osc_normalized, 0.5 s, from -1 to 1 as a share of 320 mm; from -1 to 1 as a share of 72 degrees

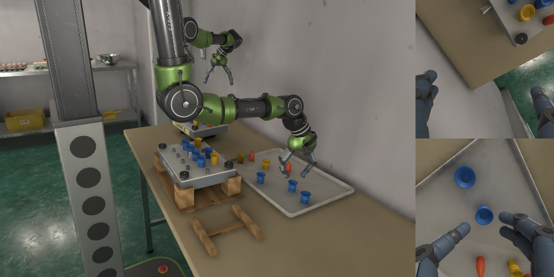R 499 -292 75, -6 4 -100, -87 50 7, 40, tips 0 -29 145, 12 28 146, -12 28 147. L 647 449 240, 0 0 -100, -77 64 1, 126, tips 0 75 145, 12 -74 147, -12 -74 147. Base. Camera -156 -851 535, 45 80 -38, 87 -49 1

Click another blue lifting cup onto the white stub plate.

[0.004, 0.000, -0.103, 0.000, 0.000, 0.000, 0.37, 0.000, 0.000, 0.000, 0.000, 0.000, 0.000, 0.000, 0.000, 0.000, 0.000, 0.000, 0.000, 0.000, 0.000, 0.000, -1.00, 0.000, 0.000, 0.000, 0.000, 0.000, 0.000, 0.000, 0.000, 0.000, 0.000, 0.000, 0.000]
